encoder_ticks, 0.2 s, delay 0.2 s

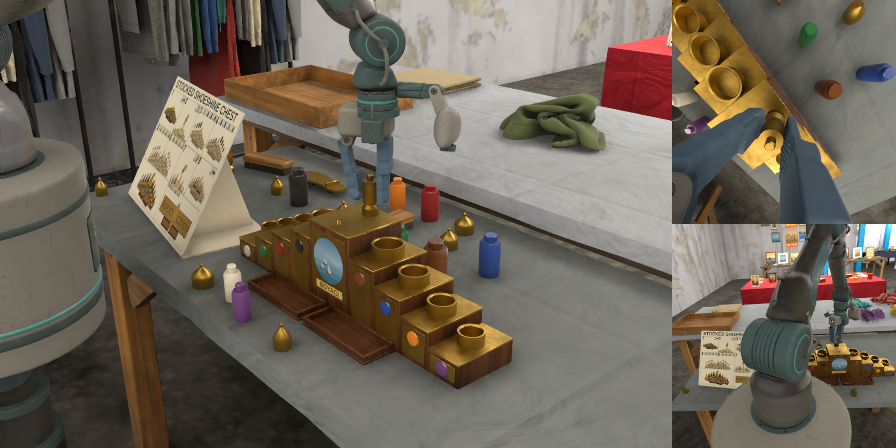R joints 16 48 94 0 38 115, 602 -161 904, 0 0 -100, 75 -66 0, 25. Torso joints 252. Base. Camera 45 -1201 1340, 39 84 -38, 90 -43 -3
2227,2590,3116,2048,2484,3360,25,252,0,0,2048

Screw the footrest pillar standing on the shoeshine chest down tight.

2236,2582,3140,2049,2467,3904,0,252,0,0,2048
